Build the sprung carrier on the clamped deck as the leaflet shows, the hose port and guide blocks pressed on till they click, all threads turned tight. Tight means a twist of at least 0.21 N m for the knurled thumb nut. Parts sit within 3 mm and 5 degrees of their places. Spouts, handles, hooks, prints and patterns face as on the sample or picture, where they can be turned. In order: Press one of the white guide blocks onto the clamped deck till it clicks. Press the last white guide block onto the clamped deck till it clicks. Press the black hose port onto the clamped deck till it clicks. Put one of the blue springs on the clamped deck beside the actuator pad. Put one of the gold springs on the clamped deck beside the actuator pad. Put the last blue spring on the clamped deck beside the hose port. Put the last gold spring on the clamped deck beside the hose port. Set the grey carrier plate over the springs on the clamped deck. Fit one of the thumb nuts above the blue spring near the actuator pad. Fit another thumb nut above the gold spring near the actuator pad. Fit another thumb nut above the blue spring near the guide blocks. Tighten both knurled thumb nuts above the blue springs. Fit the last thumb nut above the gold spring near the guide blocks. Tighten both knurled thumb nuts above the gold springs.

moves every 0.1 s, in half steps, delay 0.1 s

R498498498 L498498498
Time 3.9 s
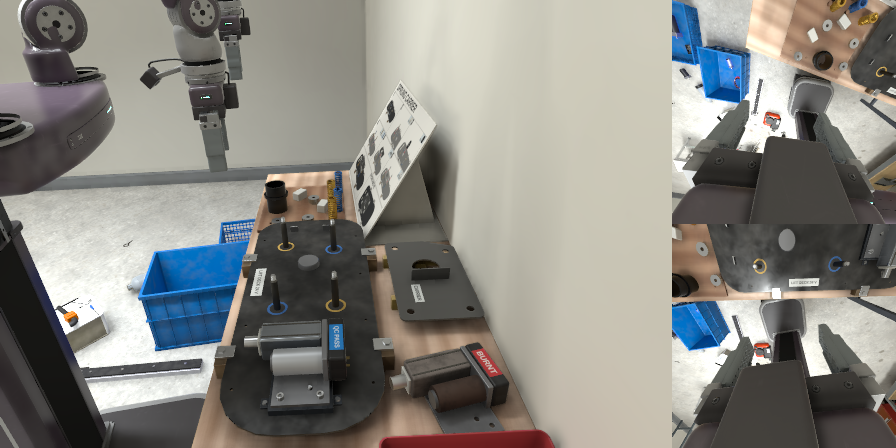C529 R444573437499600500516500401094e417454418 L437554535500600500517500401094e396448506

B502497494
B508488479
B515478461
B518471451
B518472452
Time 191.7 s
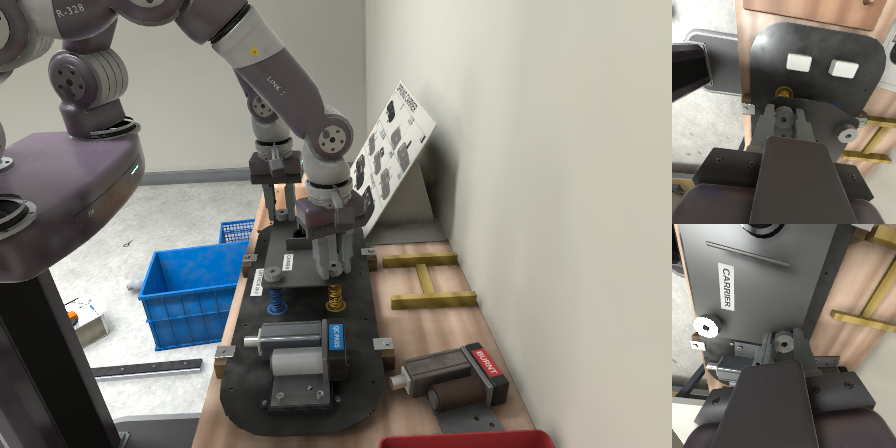C529 R492611403499600501595500530028e446502392 L467610453500600500599500485028e434491459

R498498502500610498500 L500498502500610500500
R500498502500610498500 L500498502500610500500
R500498502500610498500 L500498500500610500500
R500498502498610498500 L500498500500608500500
R500498502498610498500 L500498500500610500500
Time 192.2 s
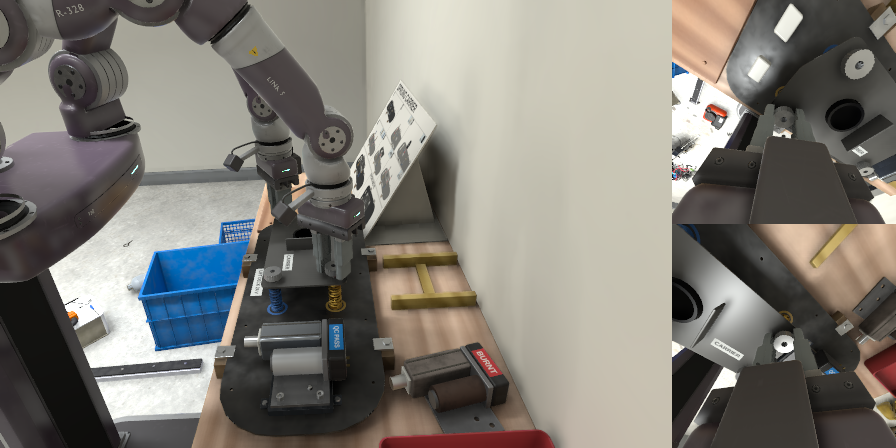C529 R492611403499600501574501433028e446502391 L467610453500600500538500407028e434491459

R500498502500608498500 L500498500500610500500
R498498502500610498500 L500498500500610500500
R498498502500610498500 L500498500500610500500
R498498502500610498500 L500498498500610500500
R498498502500610498500 L500498498500610500500
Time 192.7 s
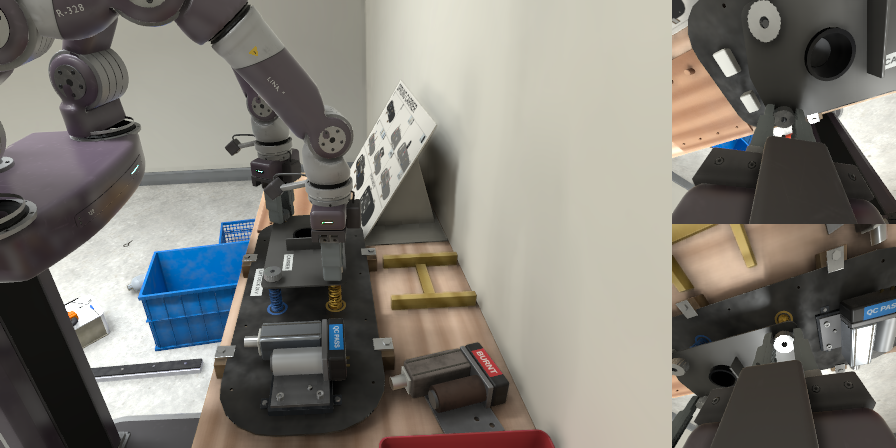C529 R492611403499600500480500402028e446502391 L467610453500600500440500420028e434491459

R498498502500610498500 L500498498500608500500
R498498502500610500500 L500498498500610500500
R500498502500610500500 L500498498500610500500
R500498502500610498500 L498498498500610500500
R500498502500610498500 L498498498500610500500
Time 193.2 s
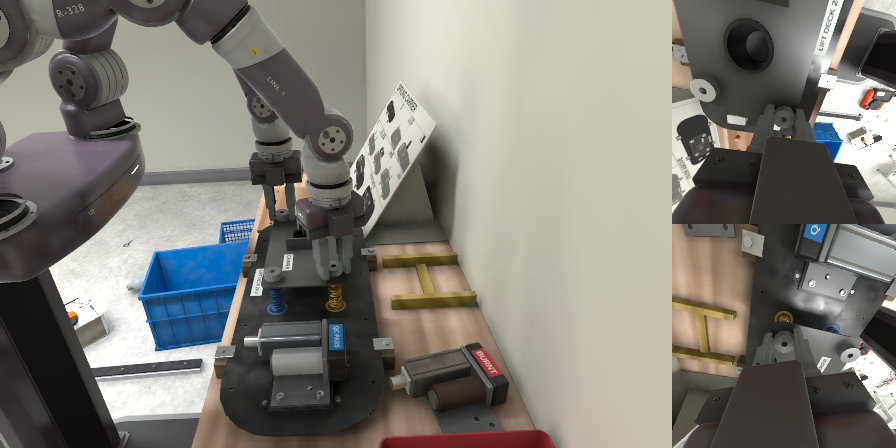C529 R492611403499600500406500467028e446502392 L467610453500600500401500510028e434491459

R498498502500610498500 L498498498500610500500
R500498502500610498500 L498498498500610500500
R500498502500608498500 L498498498500610500500
R500498502498610498500 L497498497500612500500
R500498502498602498500 L497498497500602500500
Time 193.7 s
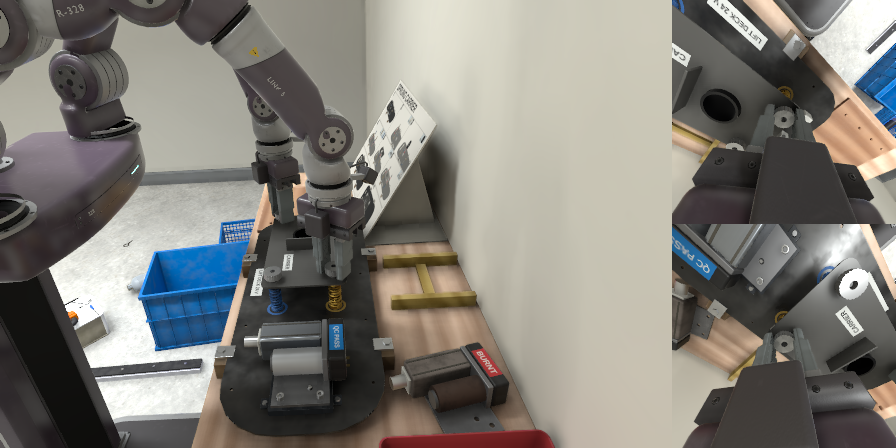C529 R492611403499600500423499564028e446502391 L468610453500600500458500591028e434491459

R500498502500564498500 L496498499500564500500
R500498502500522498500 L496498499500522500500
hold
hold
R498498500500500500500 L498498500500500500500
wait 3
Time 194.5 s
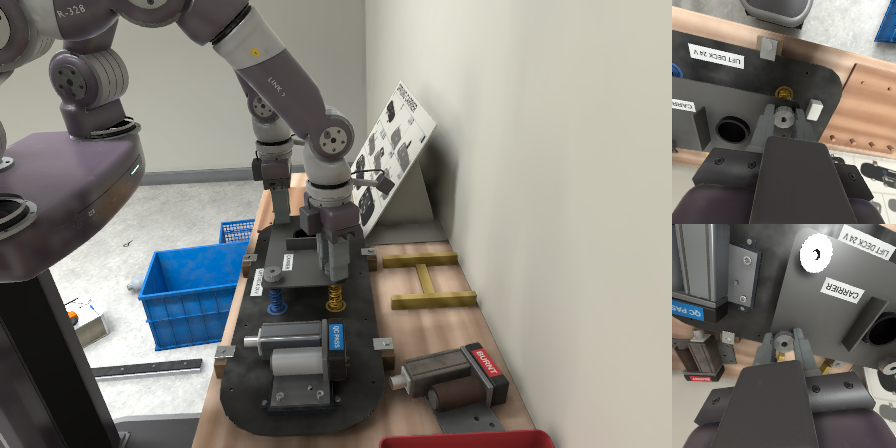C529 R492611403499600500454499589028e446502391 L468610453500600500497500600028e434491459

R498498500500500500513 L498498500500500500513
hold
hold
hold
R498498502500496500500 L498498502500496500500
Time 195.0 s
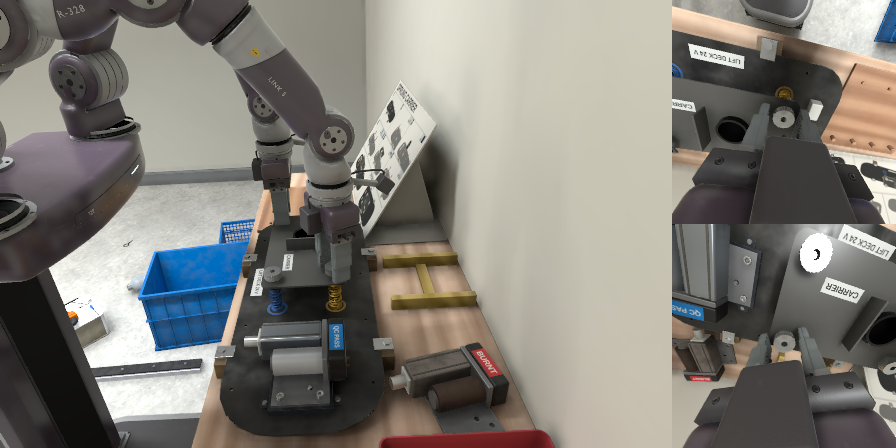C529 R492611403499600500454499589041e446502391 L468610453500600500497500600041e434491459

R498498502500462498500 L498498500500462500500
R498498502500418498500 L496498499500418500500
R498498500500396500500 L496498499500396500500
R500498500500392500500 L498498500500390500500
R500498500500390500500 L500498500500390500500
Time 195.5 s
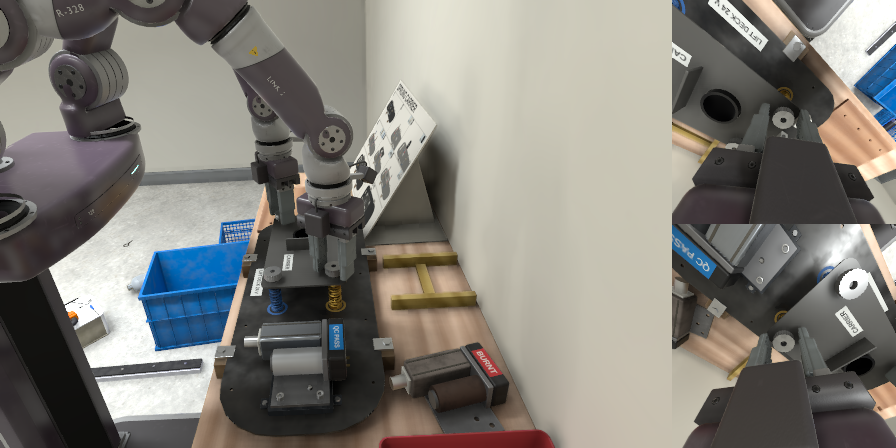C529 R492611404499600500411499547041e446502392 L467610453500600500440500580041e434491459

R498500500500390500500 L498500500500390500500
R498498500500390500500 L498500500500390500500
R498498500500390500500 L498498500500390500500
R498498500500390500500 L498498500500390500500
R498498500500392500500 L498498500500392500500
